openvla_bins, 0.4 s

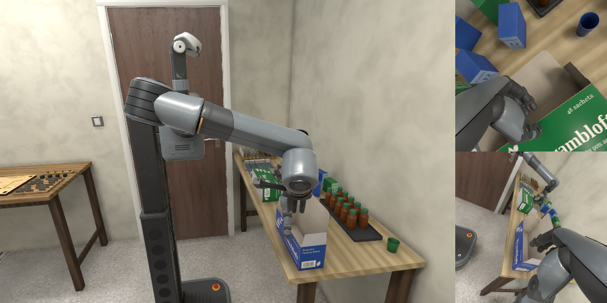R 171 191 652, 2 95 32, 30 -31 90, 96, tips 16 -12 122, 29 106 124, 6 107 125, -18 107 121. L 295 143 1379, -68 71 16, -72 -62 -30, 24, tips 16 -27 124, 25 -66 125, 6 -67 124, -14 -67 121. Base. Camera 1535, -3 -95 -32

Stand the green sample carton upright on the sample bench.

128 128 128 128 128 128 255 128 128 128 128 128 128 128 128 128 128 128 128 106 128 129 128 128 128 22 128 123 128 127 134 128 128 133 128 128 133 128 128 128 128
